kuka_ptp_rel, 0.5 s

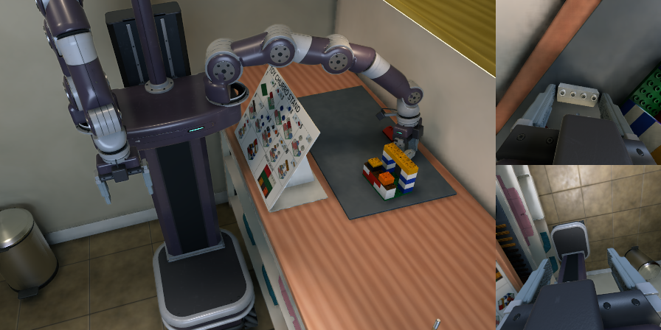R joints -11 3 25 125 0 27 11, 322 -135 224, 0 0 -100, 0 -100 0, 94. L joints 75 76 14 38 9 46 -52, 229 734 28, 13 7 -99, 48 -88 0, 75. Torso joints 827. Base. Camera 1152 -14 975, -73 17 -66, 27 96 -6

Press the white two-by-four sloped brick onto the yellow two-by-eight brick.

L: PTP_REL {A1 0.03, A2 0.05, A3 -0.09, A4 -0.03, A5 -0.03, A6 0.24, A7 0.01}
L: GRIP(52.5)
